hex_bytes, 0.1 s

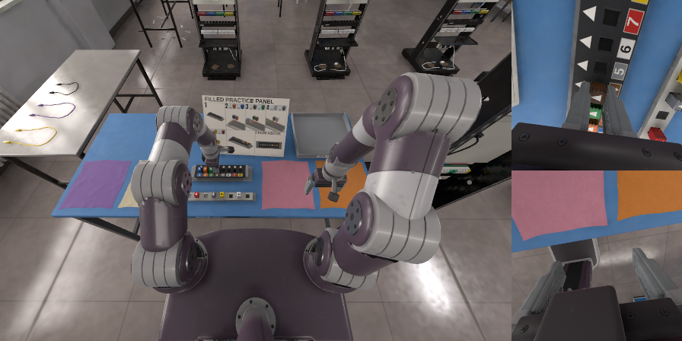R 245 651 309, 0 100 -1, 100 0 0, 94. L -195 796 498, -1 100 1, -1 1 -100, 21. Base. Camera 852, 0 85 52, 100 0 0

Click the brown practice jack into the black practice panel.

7FB8037FF800800800000801802824800800800FFF800800800
